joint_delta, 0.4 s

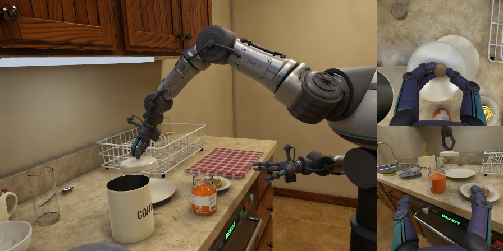R joints 24 10 104 99 27 8 -92, 219 182 95, 21 97 -7, 98 -22 0, 83, tips 0 -50 96, 8 49 97, -8 49 97. L joints 134 31 -32 80 7 -17 89, 353 511 163, 32 35 -88, 73 -68 -1, 11, tips 0 13 95, 8 -11 96, -8 -9 96. Torso joints 458. Camera -458 602 408, 94 -29 -21, -30 -95 -6

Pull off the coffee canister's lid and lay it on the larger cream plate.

Rt500500500i500500500m500500500 L292540651342508524468489t500483492i500515493m500512495
